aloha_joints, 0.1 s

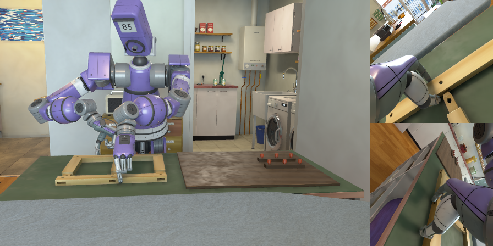R joints 47 58 -40 135 57 -57 -35, 396 -117 877, 41 -3 -91, 8 100 0, 47, tips 15 4 124, 15 90 126, 7 43 74, -10 40 66. L joints 96 0 -71 49 33 -67 54, 685 -37 877, -1 0 -100, -100 -3 1, 19, tips 16 -22 124, 15 -68 125, 7 -45 63, -10 -43 56. Torso joints 422. Base. Camera 1775 82 1243, -98 8 -17, 8 100 1
[1.680, -0.007, -1.233, 0.856, 0.580, -1.167, 0.937, 0.20, 0.016, -0.022, 0.124, 0.015, -0.068, 0.125, 0.007, -0.045, 0.063, -0.010, -0.043, 0.056, 0.829, 1.012, -0.695, 2.353, 0.996, -0.998, -0.608, 0.49, 0.015, 0.004, 0.124, 0.015, 0.090, 0.126, 0.007, 0.043, 0.074, -0.010, 0.040, 0.066, 0.422, 0.000, 0.000, 0.000]

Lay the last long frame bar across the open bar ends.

[1.664, 0.026, -1.230, 0.924, 0.583, -1.187, 0.945, 0.04, 0.021, -0.063, 0.107, 0.022, -0.028, 0.104, 0.007, -0.045, 0.063, -0.010, -0.043, 0.056, 0.837, 1.005, -0.697, 2.343, 1.000, -1.001, -0.613, 0.49, 0.015, 0.004, 0.124, 0.015, 0.089, 0.125, 0.007, 0.043, 0.074, -0.010, 0.041, 0.066, 0.422, 0.000, 0.000, 0.000]
